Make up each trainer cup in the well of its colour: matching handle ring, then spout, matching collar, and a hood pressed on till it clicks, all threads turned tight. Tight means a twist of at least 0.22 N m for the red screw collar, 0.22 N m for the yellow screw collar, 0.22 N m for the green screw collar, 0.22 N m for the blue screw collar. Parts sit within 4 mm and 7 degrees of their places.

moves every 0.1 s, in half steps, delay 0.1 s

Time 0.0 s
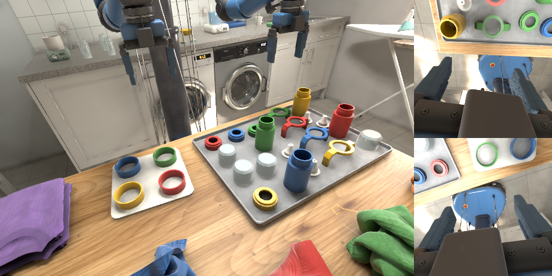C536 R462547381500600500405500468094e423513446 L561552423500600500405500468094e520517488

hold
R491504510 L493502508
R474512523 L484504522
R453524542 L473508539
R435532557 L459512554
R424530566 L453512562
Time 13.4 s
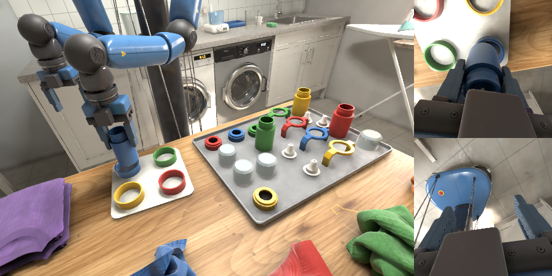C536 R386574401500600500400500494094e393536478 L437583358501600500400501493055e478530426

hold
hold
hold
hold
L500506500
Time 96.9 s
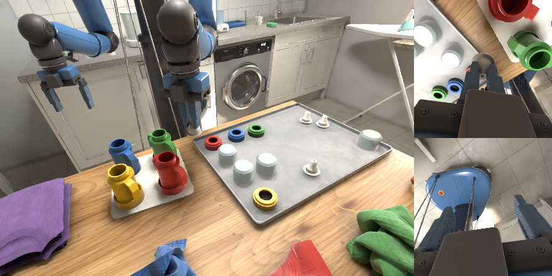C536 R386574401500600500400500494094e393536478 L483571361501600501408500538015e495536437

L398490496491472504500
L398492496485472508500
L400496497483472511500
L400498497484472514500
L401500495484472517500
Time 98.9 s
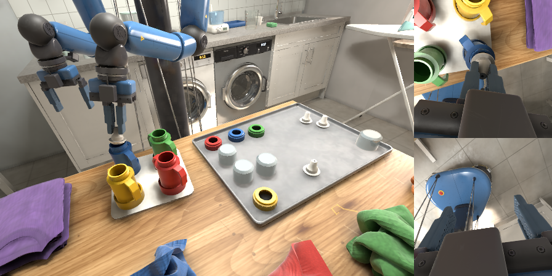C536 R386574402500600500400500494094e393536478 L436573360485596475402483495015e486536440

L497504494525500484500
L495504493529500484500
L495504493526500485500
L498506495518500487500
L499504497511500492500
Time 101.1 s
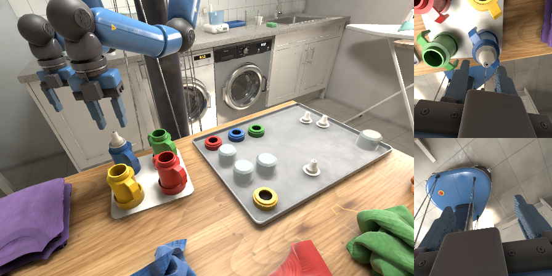C536 R386574401500600500400500494094e393536478 L437567358500600500400500491042e477529425

L581522534500468500500
L587526537500466500500
L589528536500464500500
L588530535501464498500
L585530536501466498500
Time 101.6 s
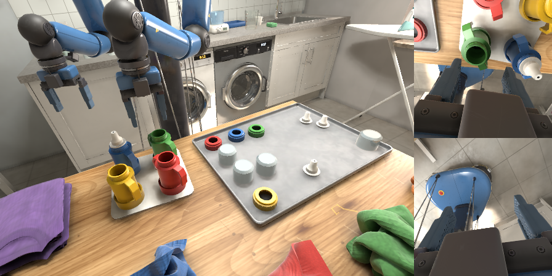C536 R386574401500600500400500494094e393536478 L460571368500600499408499460066e489536438

L586528534500466500500
L588528535500466500500
L588528538501466498500
L587528537501466498500
L588528535501466498500
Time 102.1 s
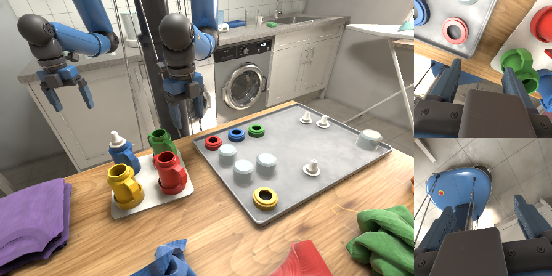C536 R386574401500600500400500494094e393536478 L484579378500600500427500432066e497539454

L588528535501466498500
L586530534500466500500
L586530534500466500500
L581530534499468497500
L563526527499476497500
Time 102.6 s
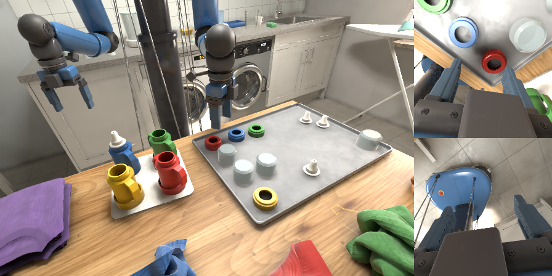C536 R386574401500600500400500494094e393536478 L508587387499600500453500412066e498539466

L541522517501484498500
L520512506501492498500
hold
hold
hold
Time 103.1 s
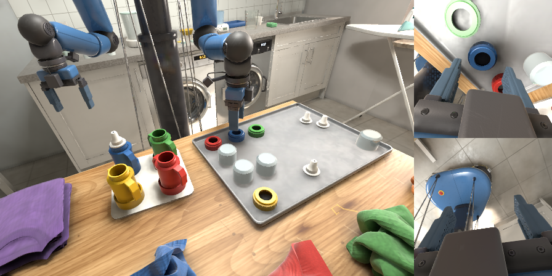C536 R386574401500600500400500494094e393536478 L518592392500600500465500406066e497539468

L502528501
L502552501
L500542500
L500520500
L500510500
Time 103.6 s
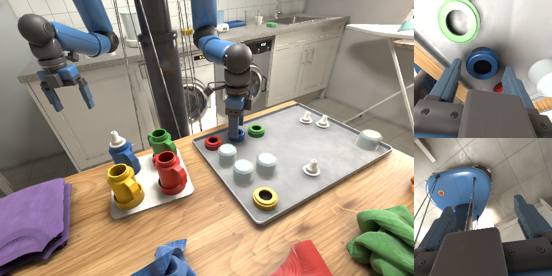C536 R386574402500600500400500494094e393536478 L518599392500600500465500406066e496539468

L500506500500500500460
L500504500500500500460
L500502500500500500460
hold
hold
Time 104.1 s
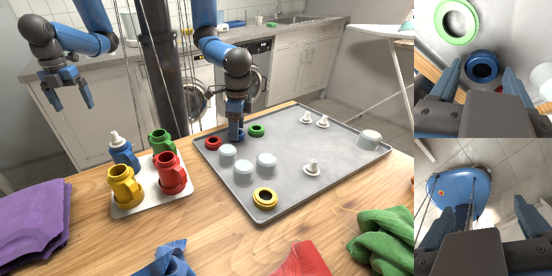C536 R386574401500600500400500494094e393536478 L518601392500600500465500406066e497539468

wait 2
L500500500500500500460
L500500500500500500490
L500500500500500500490
L500500500500500500490
hold
L500496500
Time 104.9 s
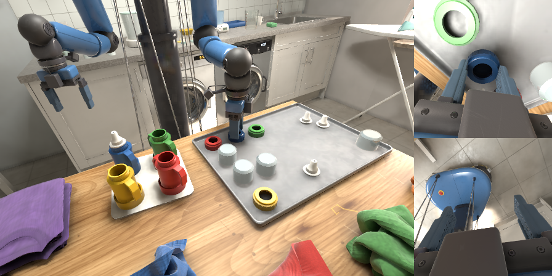C536 R386574401500600500400500494094e393536478 L518601391500600500465500406047e497539468

L500482500
L499462497498498499500
L493440483498494499500
L486426467500488500500
L477430445502482501500
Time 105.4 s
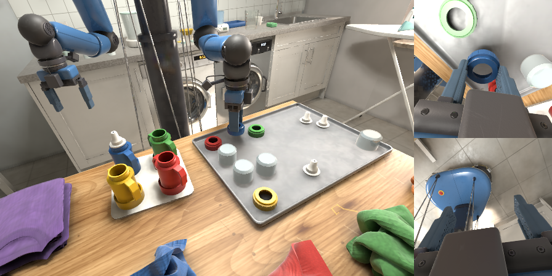C536 R386574402500600500400500494094e393536478 L518593390501600499467500405047e497539467

L468444428502476501500
L459460419502472501500
L451472417500470500500
L443476420499470502500
L438476424499470502500
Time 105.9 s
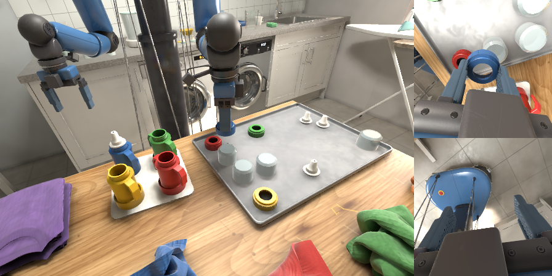C536 R386574401500600500400500494094e393536478 L506578368501600501493501400047e500538448

L432476432497470501500
L425476440497470501500
L418476450500470500500
L412476460500470500500
L408478473499470502500
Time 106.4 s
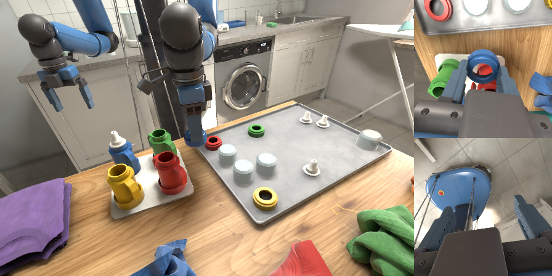C536 R386574401500600500400500494094e393536478 L488573353501600500520500402047e495533430

L404478485499468502500
L403476496499468502500
L404476506499470502500
L406478515500470500500
L406478523500470500500
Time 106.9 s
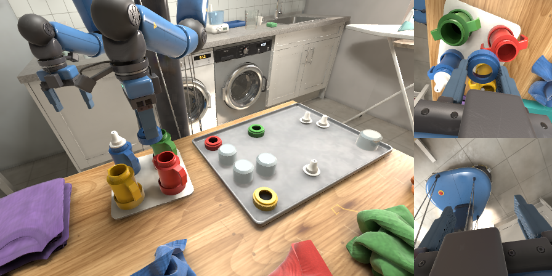C536 R386574401500600500400500494094e393536478 L459566350500600500550500413047e485529422

L407484530500470500500
L412492533499470502500
L433502528501478503500
L458510519502486501500
L479508509500492500500
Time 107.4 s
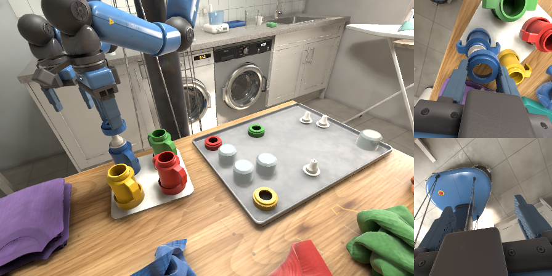C536 R386574402500600500400500494094e393536478 L437564357500600500570500429047e476528423

hold
hold
hold
L500514500502500501500
L500530500
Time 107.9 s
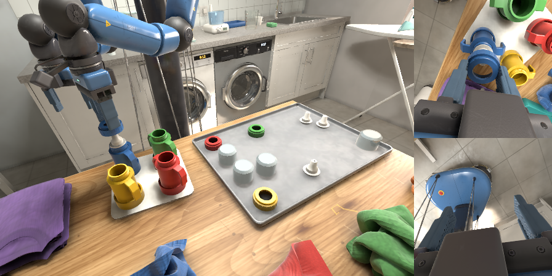C536 R386574401500600500400500494094e393536478 L435565358500600500572500430047e475528423

L502536501499500502500
L502536501
L500532500
L500528500
L500522500
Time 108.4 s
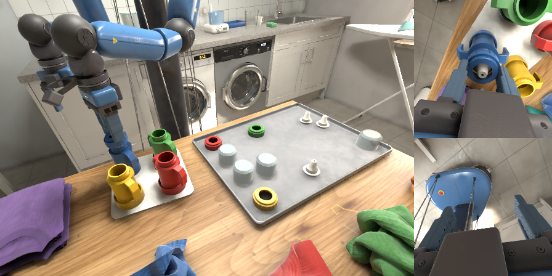C536 R386574401500600500400500494094e393536478 L435575358499600500572501430047e476529425

L500516500
L500512500
L501512503
L501512503
hold
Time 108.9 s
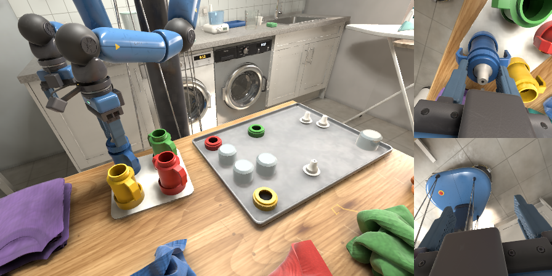C536 R386574402500600500400500494094e393536478 L435577358499600500572500430047e477529425

hold
L502512501503548499500
L502512501503598499500
L502512501500616500500
L502512501500618500500
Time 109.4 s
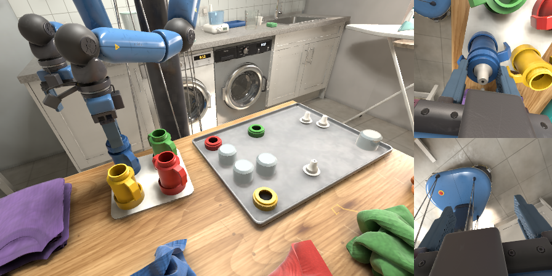C536 R386574402500600500400500494094e393536478 L435578358499600500532500405047e476529425

L502512501501618498500
L502512501501618498500
L502512501501618498500
L502512501501618498500
L501512503500618500500
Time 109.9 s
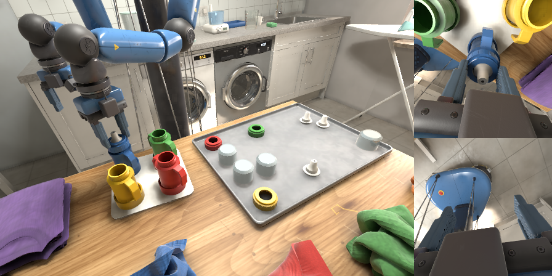C536 R386574402500600500400500494094e393536478 L435578358500600500437500422047e476529425

L501512503500618500500
L501512503501618498500
L501512503501618498500
L501512503501618498500
L502512501501618498500
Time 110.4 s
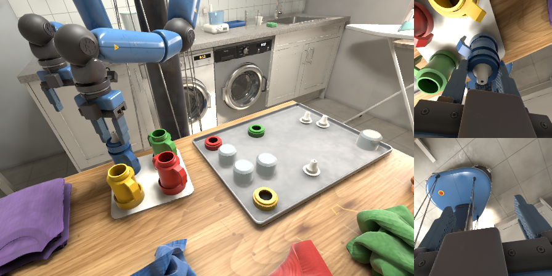C536 R386574402500600500400500494094e393536478 L435578358500600499406500533047e476529425

L502512501501618498500
L504512502500618500500
L504512502500618500500
L502512501498616499500
L502512501498616499500
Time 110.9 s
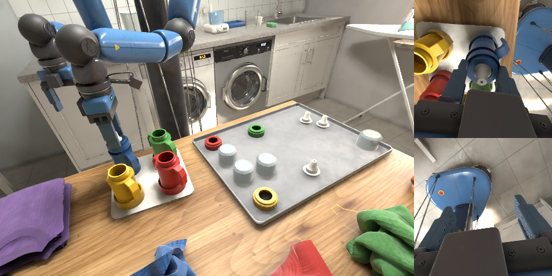C536 R386574402500600500400500494094e393536478 L435578358500600500489500599047e476529425

L502512501498618499500
L502512501500618500500
L502512501500618500500
L502512501500618500500
L502512501500618500500
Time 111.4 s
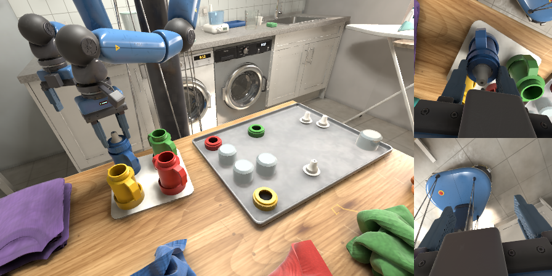C536 R386574402500600500400500494094e393536478 L435578358499600500584501554047e476529425

L502512501500618500500
L502510501500610500500
L502506501500568500500
L500500500500524500512
hold
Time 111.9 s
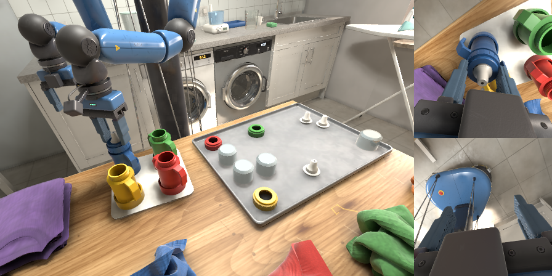C536 R386574402500600500400500494094e393536478 L435578358500600500596500472047e477529426

hold
hold
L502498501500492500500
L500498500500450500500
L500500500500406500500
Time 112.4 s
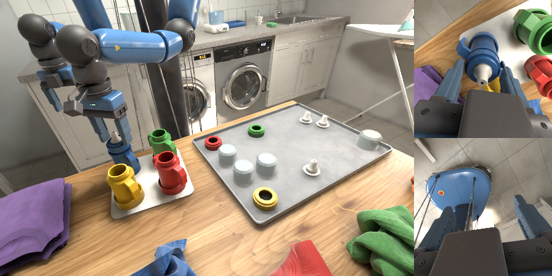C536 R386574401500600500400500494094e393536478 L435578358500600500598500479059e477529426

L500500500500388500500
L500500500500384500500
L500500500500384500500
L500500500500384500500
L500500500500384500500
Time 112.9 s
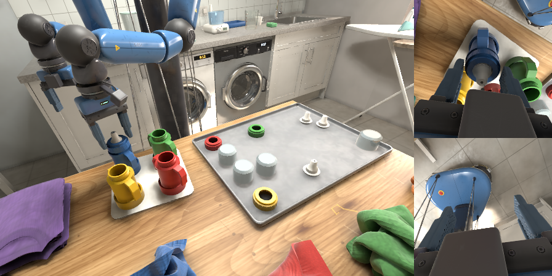C536 R386574401500600500400500494094e393536478 L435578358500600500565501576059e477529426

L500500500500384500500
L500500500500384500500
L500500500500384500500
L500500500500384500500
L500498500502384501500
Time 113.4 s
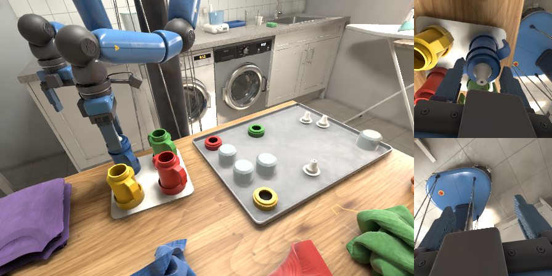C536 R386574401500600500400500494094e393536478 L435578358500600499460501592059e476529426

L500498500502384501500
L500500500500384500500
L500500500500384500500
L500500500500384500500
L500500500500384500500
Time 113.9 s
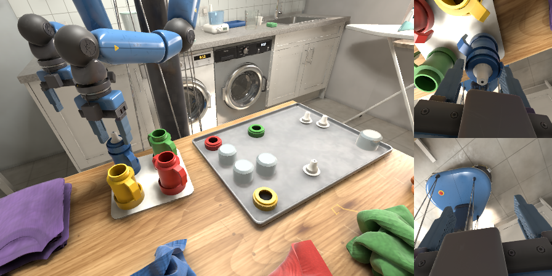C536 R386574401500600500400500494094e393536478 L435578358500600500400500505059e476529425

L500500500500384500500
L500498500500384500500
L502498501500384500500
L502500501500384500500
L499500502500384500500
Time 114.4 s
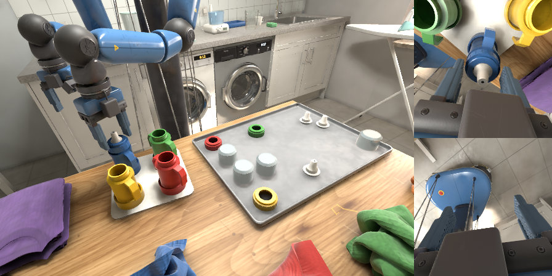C536 R386574401500600500400500494094e393536478 L435578358500600500452500412059e476529425

L499500502500384500500
L500500500500384500500
L500500500500384500500
L500500500498390499460
L500500500498432499460
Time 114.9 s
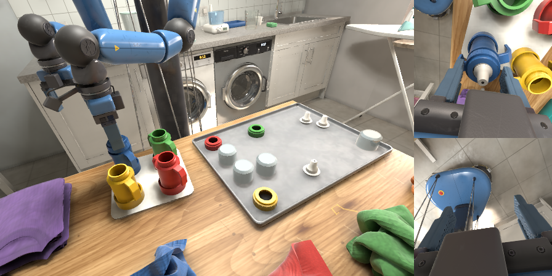C536 R386574401500600500400500494094e393536478 L435578358500600500557500418059e476529425

L500500500500478500460
L500498500500498500460
L500498500500500500490
L500500500500500500490
L500500500500500500490
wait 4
L501504503
L501510503500510500500
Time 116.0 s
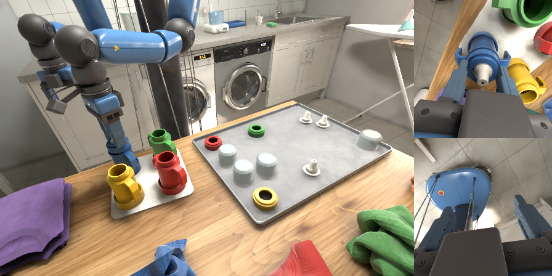C536 R386574401500600500400500494094e393536478 L435578358500600500572500431047e476529425

L501512503500552500500
L502512501502594501500
L502512501502612501500
L502512501501618498500
L501512503501618498500
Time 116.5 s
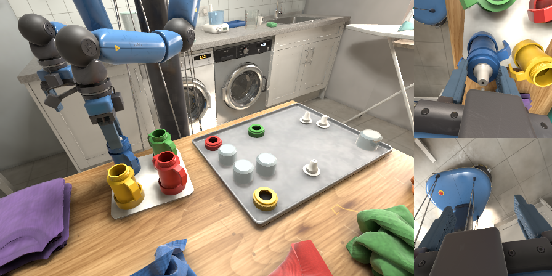C536 R386574402500600500400500494094e393536478 L435578358500600500521500402047e476529425

L501512503500618500500
L504512502502618501500
L502512501503618499500
L502512501501618498500
L501512503501616498500
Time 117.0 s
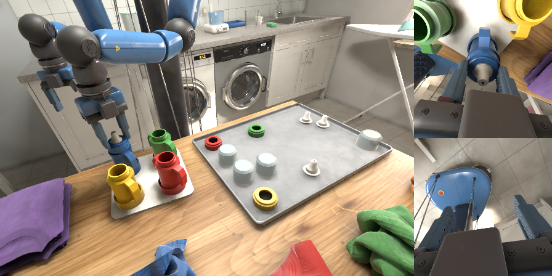C536 R386574402500600500400500494094e393536478 L435579358500600500421500439047e476529425

L504512502501618498500
L504512502500618500500
L504512502500618500500
L502512501501618498500
L502512501501618498500
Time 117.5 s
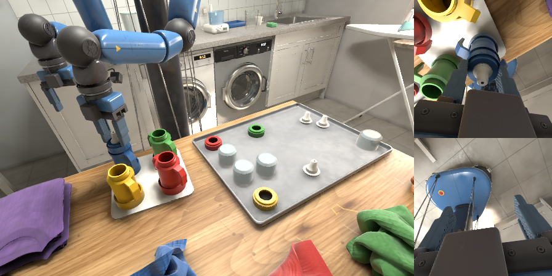C536 R386574402500600500400500494094e393536478 L435579358499600500410499544047e477529426

L502512501498618499500
L502512501498618499500
L502512501501618498500
L502512501501616498500
L504512502500618500500
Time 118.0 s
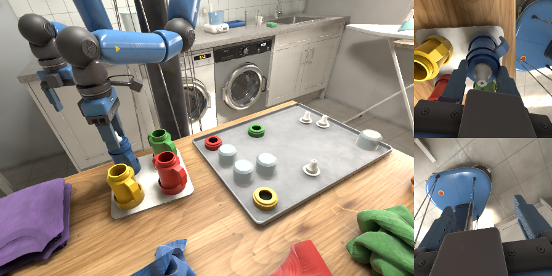C536 R386574402500600500400500494094e393536478 L435579358500600500500500600047e476529425

L504512502498618499500
L502512501498618499500
L502512501500618500500
L502510501500618500500
L502510501500618500500
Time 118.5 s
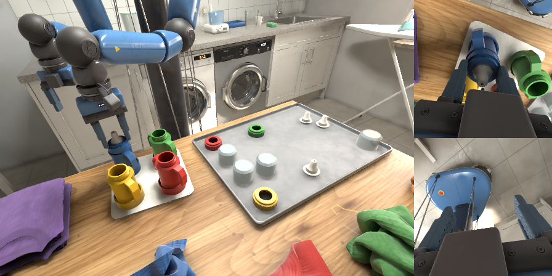C536 R386574402500600500400500494094e393536478 L435579358500600500590500544047e476529425

L502510501500610500500
L502504501500568500500
L500500500500524500513
L500498500
hold
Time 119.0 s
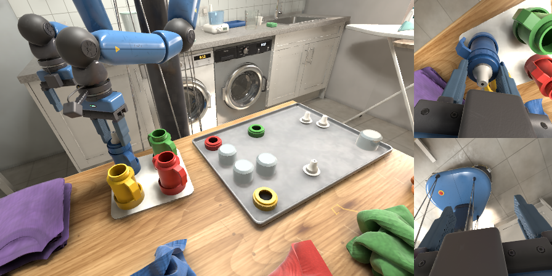C536 R386574402500600500400500494094e393536478 L435579358500600500596500471047e476529425

hold
hold
hold
L500500500500492500500
L500500500500456500500
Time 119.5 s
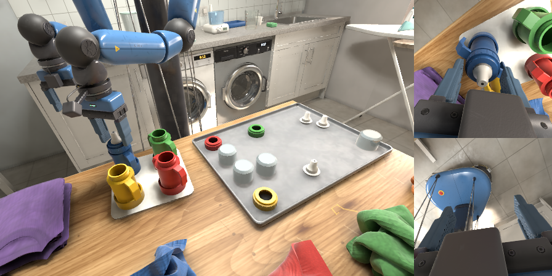C536 R386574401500600500400500494094e393536478 L435579358500600500596500471060e476529426

L500500500500416500500
L500500500500398500500
L500500500500396500500
L500500500500396500500
L500500500500396500500
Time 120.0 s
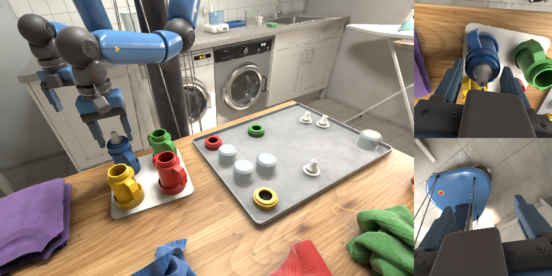C536 R386574401500600500400500494094e393536478 L435579358500600500590500543060e476529426

L500500500500396500500
L500500500500404500460
L500500500500440500460
L500500500500480500460
hold
